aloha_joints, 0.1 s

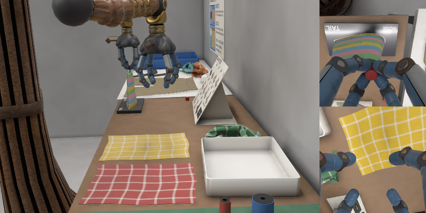R joints 93 55 -118 130 46 -94 -56, 420 -330 259, 0 0 -100, -17 99 0, 85, tips 0 -52 179, 51 0 179, 0 52 179, -52 0 179. L joints 78 72 -123 120 56 -72 -12, 468 355 226, 0 0 -100, -43 90 0, 14, tips 0 14 179, 18 0 179, 0 -19 179, -16 -1 178. Torso joints 639. Base. Camera 3 -1629 522, 29 92 -26, 95 -31 -4
[1.355, 1.255, -2.153, 2.087, 0.983, -1.264, -0.202, 0.07, 0.000, 0.014, 0.179, 0.018, 0.000, 0.179, 0.000, -0.019, 0.179, -0.016, -0.001, 0.178, 1.621, 0.960, -2.066, 2.263, 0.800, -1.634, -0.969, 0.43, 0.000, -0.052, 0.179, 0.051, 0.000, 0.179, 0.000, 0.052, 0.179, -0.052, 0.000, 0.179, 0.639, 0.000, 0.000, 0.000]

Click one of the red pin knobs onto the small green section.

[1.354, 1.252, -2.155, 2.084, 0.980, -1.261, -0.202, 0.00, 0.001, -0.009, 0.165, -0.016, -0.005, 0.155, 0.001, 0.017, 0.154, 0.014, 0.002, 0.158, 1.621, 0.960, -2.066, 2.263, 0.800, -1.634, -0.969, 0.43, 0.000, -0.052, 0.179, 0.052, 0.000, 0.179, 0.000, 0.052, 0.179, -0.052, 0.001, 0.179, 0.639, 0.000, 0.000, 0.000]
